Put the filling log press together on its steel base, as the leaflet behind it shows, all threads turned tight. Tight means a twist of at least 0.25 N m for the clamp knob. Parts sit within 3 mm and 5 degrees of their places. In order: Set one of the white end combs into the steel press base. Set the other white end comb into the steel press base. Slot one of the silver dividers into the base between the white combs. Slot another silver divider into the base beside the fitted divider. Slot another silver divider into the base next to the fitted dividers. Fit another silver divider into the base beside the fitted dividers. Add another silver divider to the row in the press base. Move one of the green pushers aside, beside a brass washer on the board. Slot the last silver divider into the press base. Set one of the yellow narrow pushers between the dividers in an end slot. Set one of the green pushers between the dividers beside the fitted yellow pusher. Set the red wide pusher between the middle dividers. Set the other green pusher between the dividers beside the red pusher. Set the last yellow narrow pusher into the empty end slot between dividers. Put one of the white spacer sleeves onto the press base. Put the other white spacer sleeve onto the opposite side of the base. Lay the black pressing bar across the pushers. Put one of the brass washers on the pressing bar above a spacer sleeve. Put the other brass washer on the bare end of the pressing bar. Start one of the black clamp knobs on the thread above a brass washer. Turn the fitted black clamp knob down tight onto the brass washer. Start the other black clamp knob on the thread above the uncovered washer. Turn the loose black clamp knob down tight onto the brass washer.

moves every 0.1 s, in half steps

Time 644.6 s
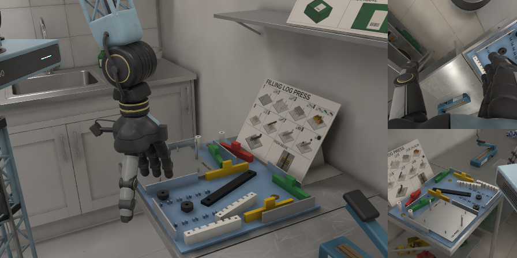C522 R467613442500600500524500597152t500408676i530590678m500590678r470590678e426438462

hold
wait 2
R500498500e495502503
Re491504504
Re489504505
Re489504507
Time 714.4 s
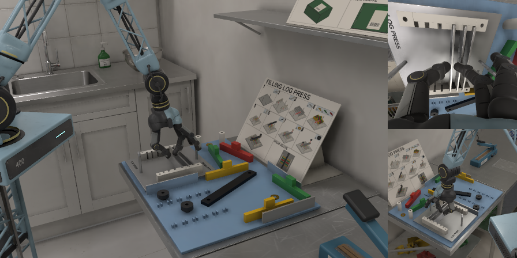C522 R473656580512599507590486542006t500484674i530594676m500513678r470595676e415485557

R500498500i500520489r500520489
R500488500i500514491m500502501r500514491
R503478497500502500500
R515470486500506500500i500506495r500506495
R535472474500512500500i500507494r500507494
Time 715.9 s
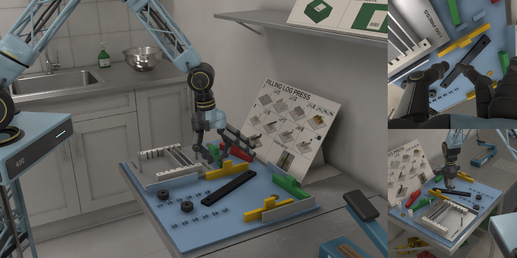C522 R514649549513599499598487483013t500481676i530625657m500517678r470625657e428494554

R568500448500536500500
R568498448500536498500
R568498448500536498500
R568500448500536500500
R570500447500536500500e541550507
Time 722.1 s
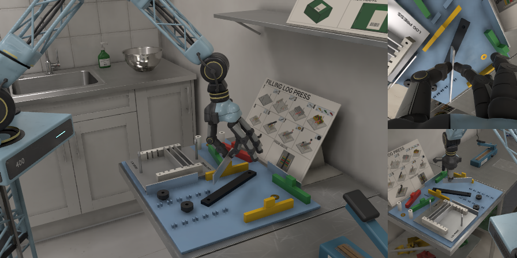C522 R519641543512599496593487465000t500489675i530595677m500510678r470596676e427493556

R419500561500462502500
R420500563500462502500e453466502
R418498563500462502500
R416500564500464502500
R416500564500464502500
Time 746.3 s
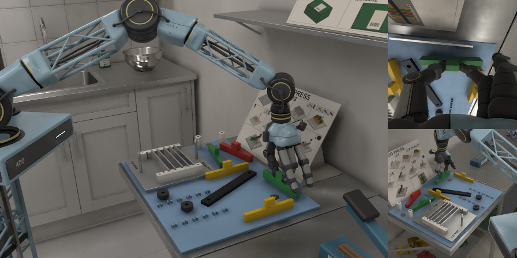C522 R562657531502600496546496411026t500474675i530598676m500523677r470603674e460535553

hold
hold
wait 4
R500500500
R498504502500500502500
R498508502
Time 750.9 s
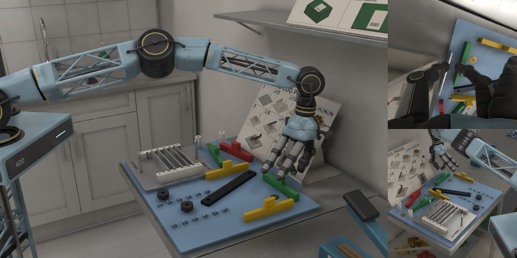C522 R576653530490599494418488444011t500482675i530623659m500516678r470621660e470561549

R507514496500534500500r500505496
R503512497500524500500r500505496
R502510500500516500500r500503497
R500508500500510500500
hold
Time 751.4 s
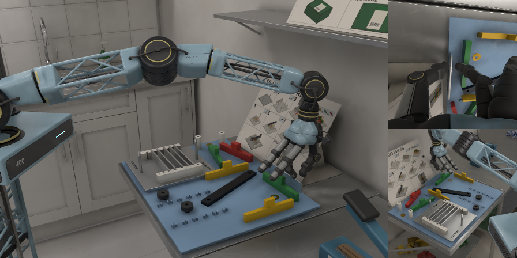C522 R577656530489599495410488459012t500481675i530623658m500517678r470623659e471566545

R500500500r500503497
R500500500500500500500
R500500500
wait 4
R500510498
R498518498500502500500
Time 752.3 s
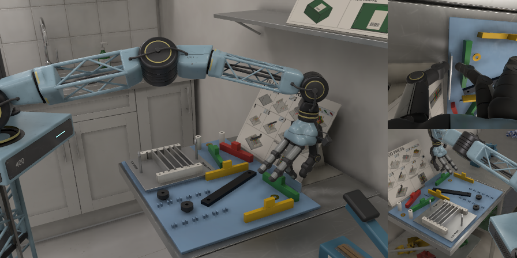C522 R577657530488599495409488460012t500481675i530623658m500517678r470622659e471566545

R498522498
R498518498
R500516498
R500512498t500501500m500498500r500503497
R500508500t500504500m500495500
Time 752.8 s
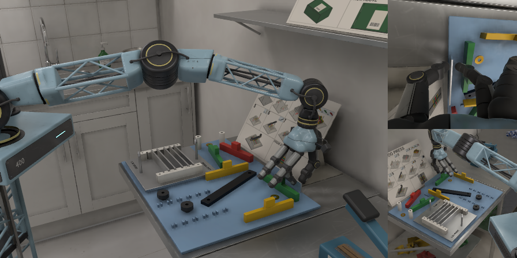C522 R576662529488599495409488460011t500482675i530623658m500516678r470622660e472569545

R500506500m500495500
R500504500t500504500m500495500r500503497
R500504498t500504501m500495500
Rt500504501m500495500
Rt500505498i500501499m500491496r500503497
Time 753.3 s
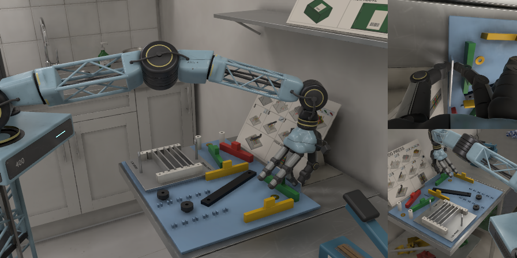C522 R576662529488599495409488460001t500486677i530623658m500511679r470621661e472569545

Rt500516491i500498502m500474485r500500499
Rt500526484i500494505m500459472r500497503
Rt500528483i500491507m500457470r500494505
Rt500528484i500491507r500494504
Ri500492506m500457471r500493505
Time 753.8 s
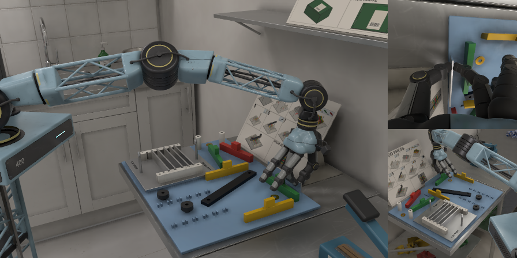C522 R576663529488599495409488460000t500488675i530613666m500509677r470612667e472569545

Ri500492505r500495504
R500496500r500493504
R500486500i500495503r500497502
R498474500i500494504
R491454504500490500500
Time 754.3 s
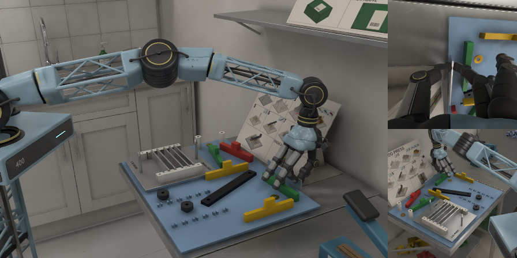C522 R576659529489599495409488460000t500488675i530604673m500509677r470604673e472568545

R481440508500480500500
R462436521500470500500i500500499e466422559
R444442527500462500500e453412576
R428450535500456500500i500500499
R416460537498448500500i500495502
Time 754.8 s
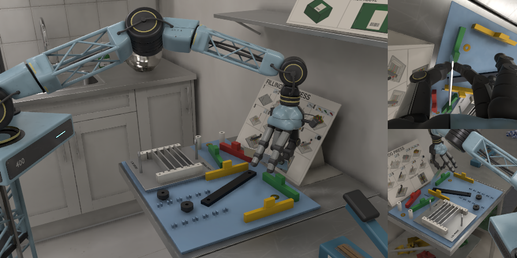C522 R565646535491599493424489435000t500488675i530602673m500509677r470605672e461546561

R409472541498442502500i500494503
R407480543498440502500
R411488540498438502500
R413492540498438502500
R418494537498438502500
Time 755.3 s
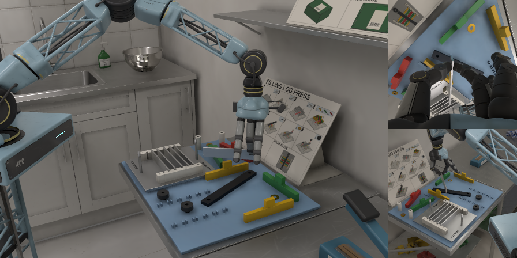C522 R539641547497599489476488404000t500488675i530596676m500509677r470605672e442521575

R420496536498438502500
R422498536500438502500e439438510
R422500536500440502500e441440503
R423500534498440502500
R425498533498438500500
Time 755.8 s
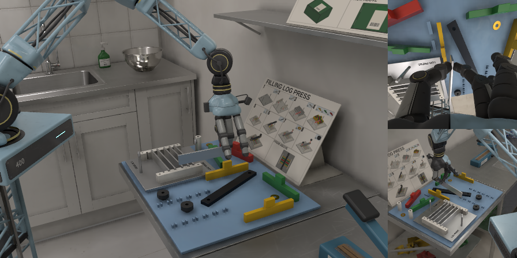C522 R519641556504599489533488406000t500488675i530596676m500509677r470605672e426504576

R425498533500438500500
R424498535500440502500
R423500533498440502500
R423500533498440502500
R422498534500440502500
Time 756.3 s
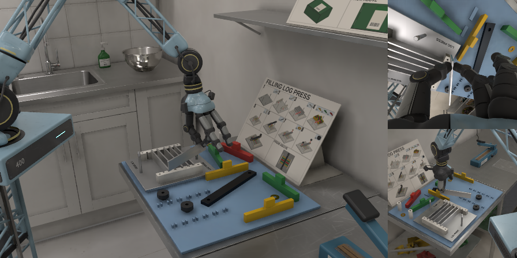C522 R498641566510599492579487440000t500488675i530596676m500509677r470605672e413489569

R422498534500438502500
R420500536500438502500
R417500539500440502500
R413500540500440502500
R407498541500440502500
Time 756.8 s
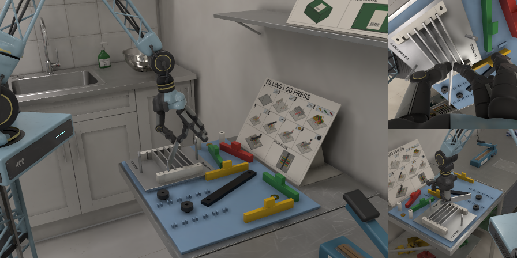C522 R476641576512599499599488493000t500488675i530596676m500509677r470605672e403479560

R401500543500440502500
R399502545500442502500
R407508541500450502500
R422518536500464502500
R446526524500476502500
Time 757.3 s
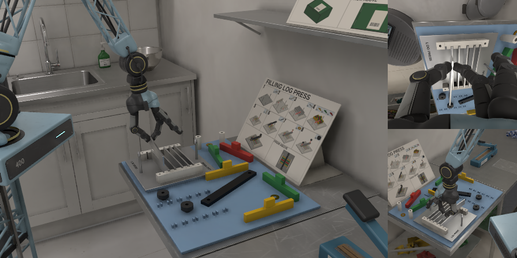C522 R452643587511599505592488536000t500488675i530596676m500509677r470605672e395474556

R472530512498486500500
R491526504500494500500
R496518501500498502500
R500510500
hold
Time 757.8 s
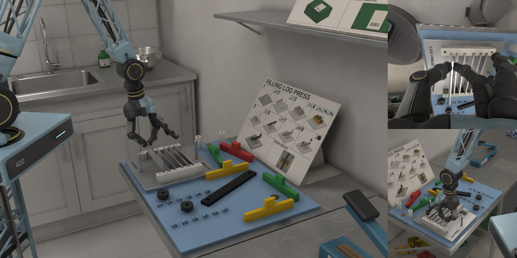C522 R450649588510599505591488541000t500488675i530596676m500509677r470605672e398476558

R500500500
hold
hold
hold
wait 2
R500500500500500498500
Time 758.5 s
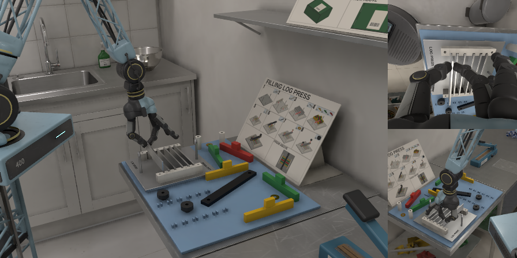C522 R450649588510599505591488541000t500488675i530596676m500509677r470605672e398476558

R500502500501498496500
R500504500501498496500
R500504498
R500504500
R500506500
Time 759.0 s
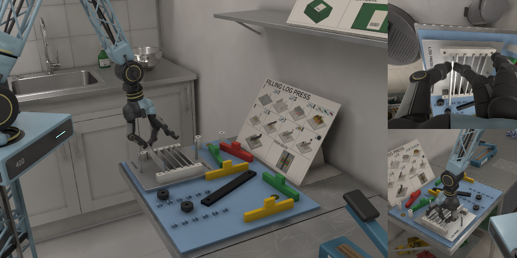C522 R450650589512599506590486541000t500488675i530596676m500509677r470605672e398477559

R500506498
R502504498
R502504498
R500504500498500498500
R498506500
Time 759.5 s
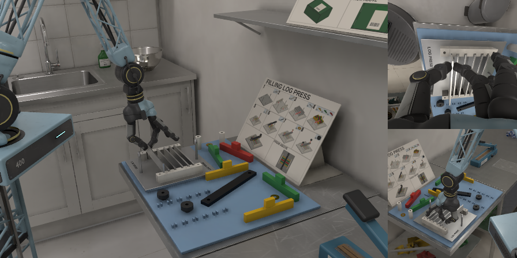C522 R450651588513599505590486542000t500488675i530596676m500509677r470605672e399478560

R498506502495500497500
R500506500
R498506502
R500506500498500498500
R500508500
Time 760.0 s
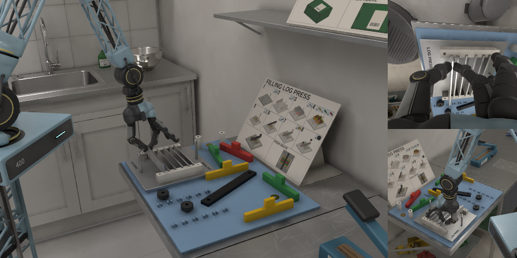C522 R450653588514599503590486542000t500488675i530596676m500509677r470605672e398479564

R498508502
R500508500
R500508498
R500508500
R500506500
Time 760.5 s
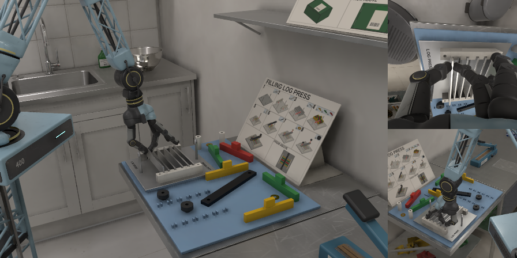C522 R450656589514599503590486542000t500488675i530596676m500509677r470605672e400481566

hold
hold
R500500498t500523488i500499500m500464478
R500502498t500509496m500485493r500501499
Rt500499500i500501500m500499500r500501500
R500500500i500501500m500501500r500501500
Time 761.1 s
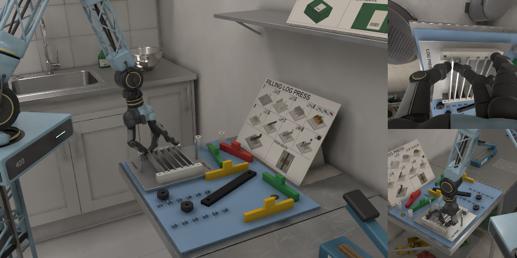C522 R450656589514599503590486542000t500486675i530595676m500510678r470604673e400481567

hold
Rt500500499
Rt500498500i500502499m500503500r500501499
Rt500497499m500505500
Rt500497499m500506500
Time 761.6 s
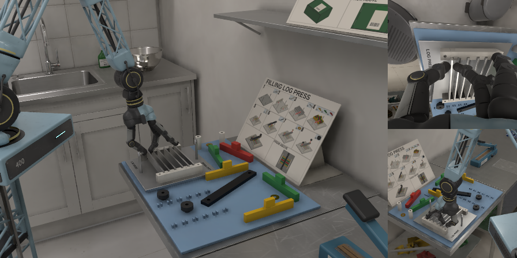C522 R450656589514599503590486542005t500483675i530597675m500512677r470602674e400481567

Rt500498500
Rt500501500m500505501
R500496500
R500488500
R505478497m500503501
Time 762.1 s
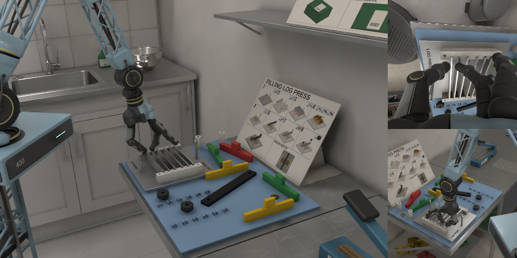C522 R450655589514599503590486542010t500483675i530597675m500517678r470601674e399480566

R521470491500500502500t500499501i500509495m500501501r500508495
R543470482i500517490m500500501r500514490
R570480474500500502500t500498501i500516490m500499500r500512492
R585490469501500504500t500495501i500516489m500502500r500515488e547510473
R591496465499500504500t500492501i500512491m500506500e554516476
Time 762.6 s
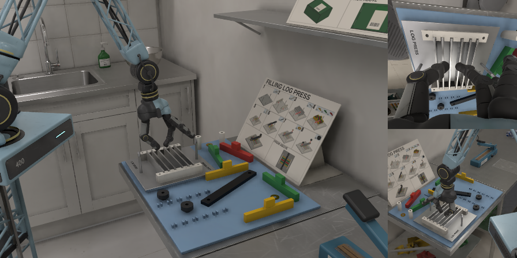C522 R463649584512599503590487542013t500481676i530616664m500517678r470613667e404479559

R592500463499500504500t500489500m500510500r500508494e558520475
R592500463501500504500t500488500i500503497m500511500r500505496e557524473
R593500465501500504500i500502498m500509500r500505496e556526475
R593498465499500504500i500502498m500505500r500506495
R593498465499500504500i500504496
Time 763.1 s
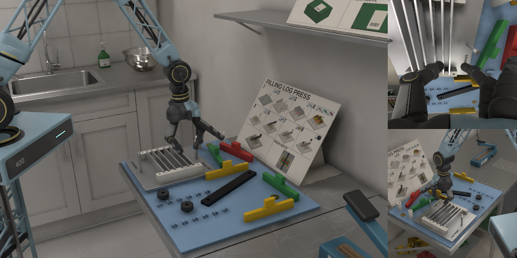C522 R491649573507600502590493542040t500468676i530622659m500531678r470622659e419486552

R593500465
R591500465500500502500r500502498
R591500465501500504500
R587500466i500504496r500502498
R574504471r500503497
